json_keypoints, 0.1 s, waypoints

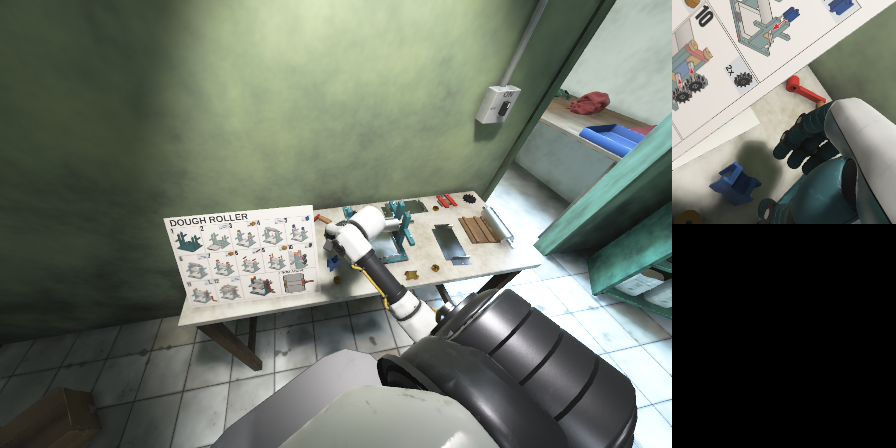R 427 -300 124, 0 0 -100, 100 4 0, 36, tips 15 21 124, 21 72 126, 4 72 125, -12 72 122, -27 74 109. Base. Head -34 47. Camera 57 -49 720, 56 -38 -73, -56 -83 0
{"arm": {"points": [427.4, -299.8, 243.9, 399.5, -301.1, 123.9, 455.4, -298.6, 123.9], "thumb": [14.7, 21.2, 124.4], "index": [21.2, 72.3, 125.6], "middle": [3.7, 72.1, 125.0], "ring": [-12.3, 72.5, 121.7], "little": [-27.0, 74.3, 108.9]}, "base": [0.0, 0.0, 0.000], "head": [-0.594, 0.820]}

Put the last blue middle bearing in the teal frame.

{"arm": {"points": [426.9, -298.4, 225.5, 399.0, -295.7, 105.5, 454.6, -300.8, 105.5], "thumb": [14.5, 21.2, 124.4], "index": [21.2, 72.4, 124.8], "middle": [3.7, 72.2, 125.0], "ring": [-12.3, 72.6, 121.7], "little": [-27.1, 73.9, 109.1]}, "base": [0.1, 0.3, 0.000], "head": [-0.592, 0.819]}
